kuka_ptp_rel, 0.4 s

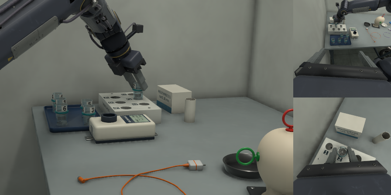R joints 19 47 27 69 108 -47 55, 704 -332 86, 54 -24 -81, -40 -92 0, 35. L joints -23 -6 -8 116 33 42 110, 399 59 283, 39 -73 -57, -87 -48 3, 110. Torso joints 423. Camera -445 -788 343, 91 34 -23, 36 -93 3

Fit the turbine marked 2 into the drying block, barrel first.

R: PTP_REL {A1 0.16, A2 0.58, A3 -0.63, A4 0.66, A5 -0.88, A6 1.11, A7 1.15}
R: GRIP(24.9)
